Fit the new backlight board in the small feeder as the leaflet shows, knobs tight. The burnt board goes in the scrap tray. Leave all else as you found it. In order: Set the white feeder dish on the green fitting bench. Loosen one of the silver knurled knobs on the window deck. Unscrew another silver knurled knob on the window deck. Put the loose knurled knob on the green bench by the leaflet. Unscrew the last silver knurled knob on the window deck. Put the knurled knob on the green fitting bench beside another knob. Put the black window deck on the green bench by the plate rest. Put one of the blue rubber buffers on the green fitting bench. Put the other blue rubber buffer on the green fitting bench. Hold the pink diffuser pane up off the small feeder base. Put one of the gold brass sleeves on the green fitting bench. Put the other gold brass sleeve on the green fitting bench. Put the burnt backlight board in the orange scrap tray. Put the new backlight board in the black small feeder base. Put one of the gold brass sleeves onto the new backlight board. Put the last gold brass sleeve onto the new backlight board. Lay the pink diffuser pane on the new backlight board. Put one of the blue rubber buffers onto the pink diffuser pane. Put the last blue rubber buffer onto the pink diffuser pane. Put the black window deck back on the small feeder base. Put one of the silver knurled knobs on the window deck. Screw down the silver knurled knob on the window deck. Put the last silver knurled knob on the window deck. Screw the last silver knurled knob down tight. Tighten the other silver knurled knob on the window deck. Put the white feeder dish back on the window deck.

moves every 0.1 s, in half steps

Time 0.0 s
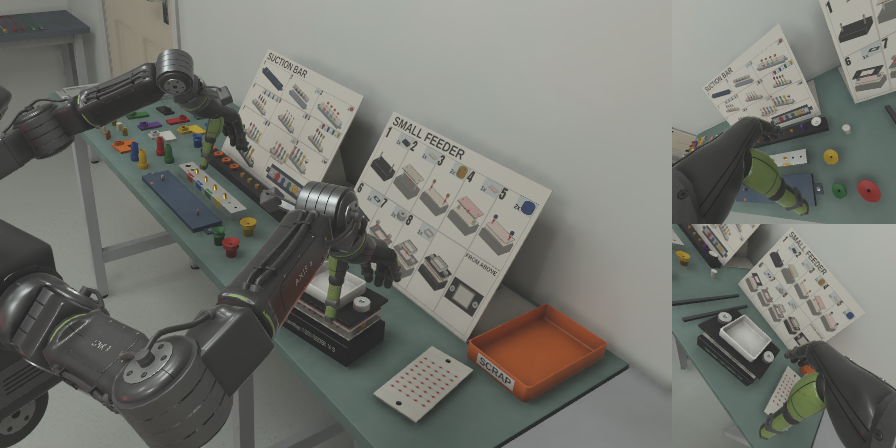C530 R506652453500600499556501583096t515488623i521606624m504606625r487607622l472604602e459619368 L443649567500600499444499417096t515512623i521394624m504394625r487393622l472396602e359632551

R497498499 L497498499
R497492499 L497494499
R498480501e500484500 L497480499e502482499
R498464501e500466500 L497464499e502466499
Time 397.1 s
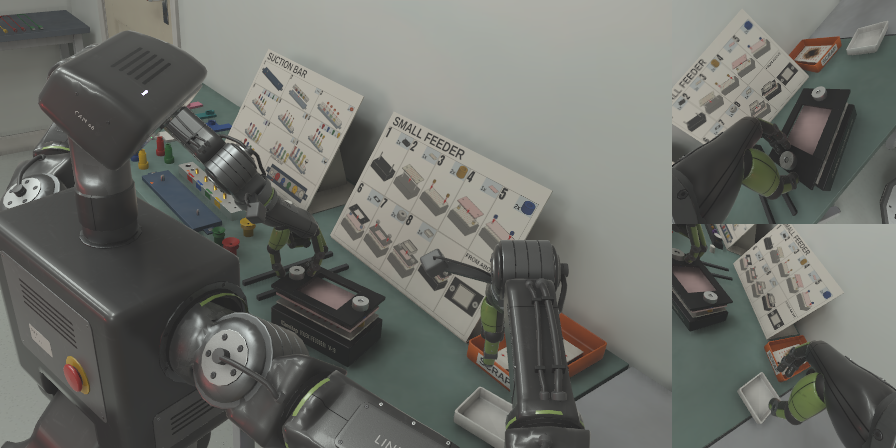C530 R554653429500600500530500596040t515519624i524574625m506574625r490540566l479540559e537624333 L484667493500600500408500462036t515479624i524428625m507428625r490460566l478461560e402596531

L501498502500396500500
L500498500500390500500e614472456
L500498500503396501500
L498498501503436501500
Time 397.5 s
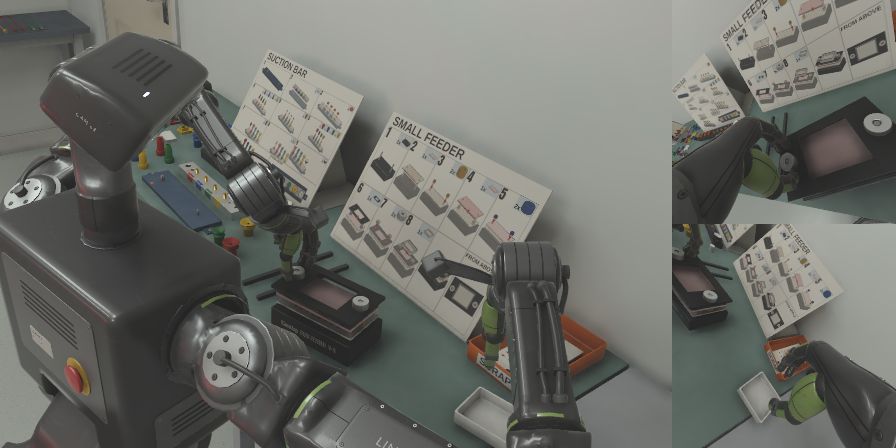C530 R554653428500600500530500596040t515519624i524574625m506574625r490540566l479540559e537624333 L485666492500600500458500409036t515479624i524428625m507428625r490460566l478461560e423592524

L496498500501476502500
hold
hold
L496506500506502499500t500493500i500506500m500506500
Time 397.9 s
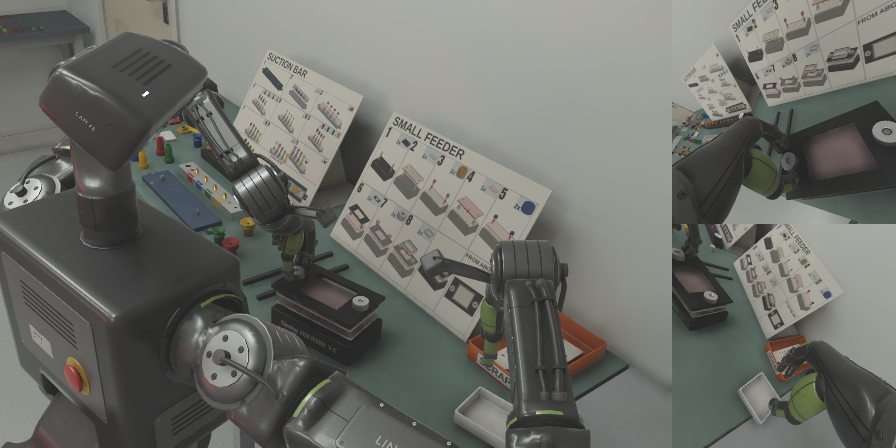C530 R554653429500600500529500596040t515519624i524574625m506574625r490540566l479540559e538624333 L484667493500600500462500407036t515479624i524428625m507428625r490460566l478461560e426592523

L493512500510502496500t500488500i500511500m500511500
Li500510500m500511500
L495508503502502499500t501490498i500502499m499502499r500500499l501500499
Lt502480493i498509497m499507496r500500497l501500497
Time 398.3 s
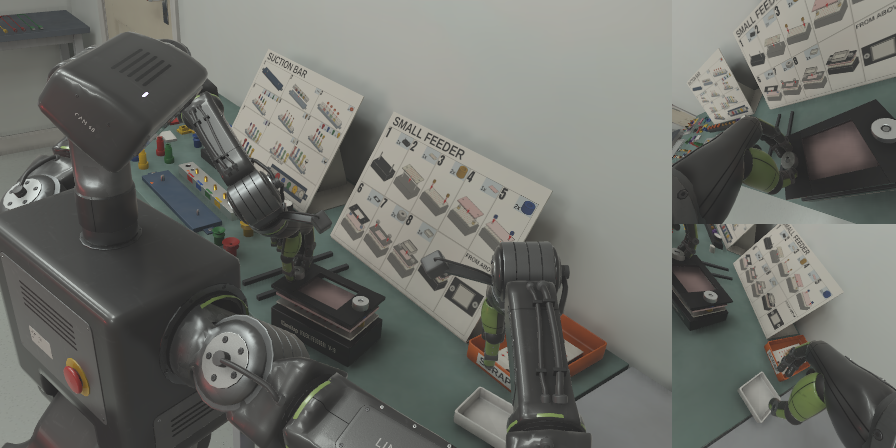C530 R554653428500600500530500596040t515519624i524574625m506574625r490540566l479540559e537624333 L484667493502600504461505408022t516472624i524434625m506435625r490460566l479461559e427592522

L497510502501502502500t504466485i497515494m499513493
L497508502503502501500t504465483i497518493m499515493r500500497l501500497
L498506504503510501500t504464483i497521492m499516493r500500497l501499497
L498506504501536502500t504465484r500500497
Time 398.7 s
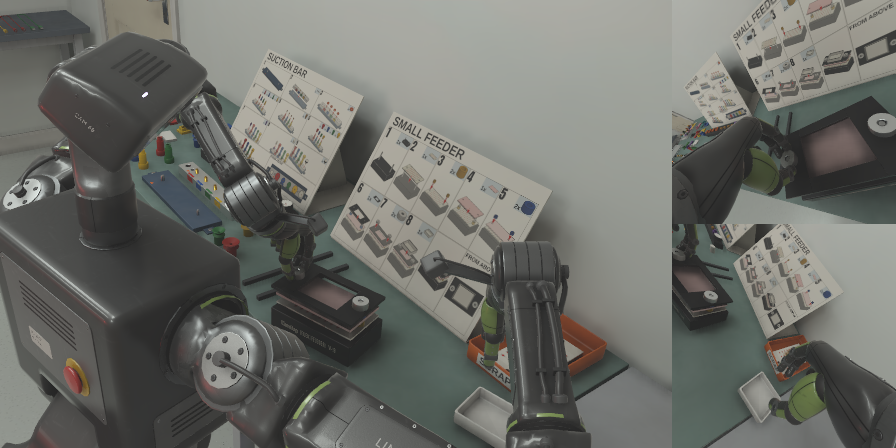C530 R554653428500600500530500596040t515519624i524574625m506574625r490540566l479540559e538624333 L484667492502600505455505411018t516468623i523434625m505437624r490460562l479461555e426592522

L498506504499566503500r500500497l500500498e435506528
L498508504500582500500t503466484i498522492r500500497l500500498
L498508501500584500500
L497508499501584502500e413522526
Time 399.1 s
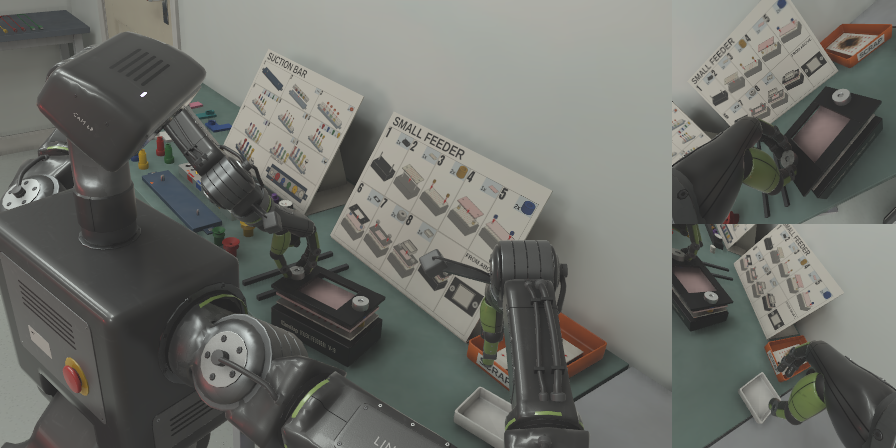C530 R553653428500600500529500596040t515519624i524574625m506574625r490540566l479540559e538624333 L483667493504600503414505450018t517469623i523434625m504437624r490460559l479460553e409595529

L499508498500580500500t500465484r500499498l500499499e423518517
L499506498500552500500
hold
Lt500466484r499499499l500499499
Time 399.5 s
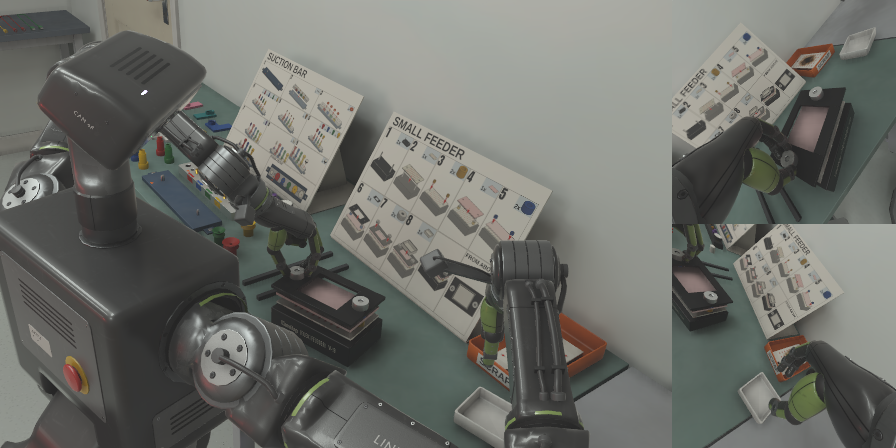C530 R554653428500600500530500596040t515519624i524574625m506574625r490540566l479540559e537624333 L484667493505600502403505477018t517468623i523434625m504437624r490459557l479459552e399596531

hold
L498506497498500501500t499473489i498517494m501511495
L498502497499488506500t500491498i499506499m501504499r501500500
L500500496496472509500t500501500i500499500m500499500l500501501
